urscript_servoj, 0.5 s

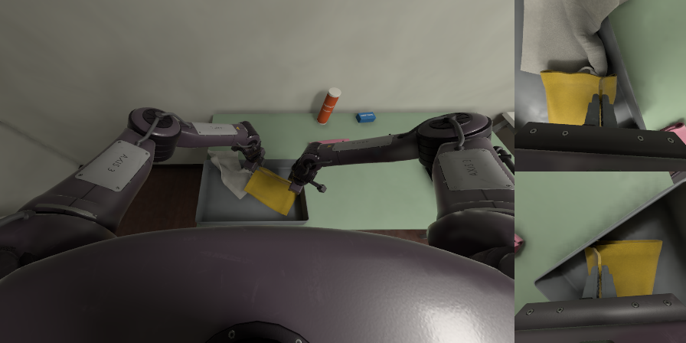R joints 76 33 -124 93 -46 -23 87, 434 -179 115, 16 -5 -99, -86 48 -16, 4. L joints 73 2 -122 56 -43 1 31, 533 -3 114, 11 -14 -98, 86 -48 16, 3. Torso joints 939. Base. Head 0 62. Camera 122 -2 850, 47 0 -89, 0 -100 0
servoj([1.3248, 0.5715, -2.1721, 1.6190, -0.8018, -0.4050, 1.5139]) # right
rq_move(246) # right
servoj([1.2828, 0.0426, -2.1362, 0.9856, -0.7563, 0.0258, 0.5372]) # left
rq_move(249) # left
set_torso([0.939])
set_base([0.000, 0.000, 0.0000])
set_head([0.0008, 1.0822])

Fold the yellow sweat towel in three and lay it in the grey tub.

servoj([1.3005, 0.5690, -2.1776, 1.6447, -0.7810, -0.4562, 1.5288]) # right
rq_move(241) # right
servoj([1.2882, 0.0818, -2.1591, 1.0657, -0.7166, -0.0120, 0.5646]) # left
rq_move(255) # left
set_base([0.000, 0.000, 0.0001])
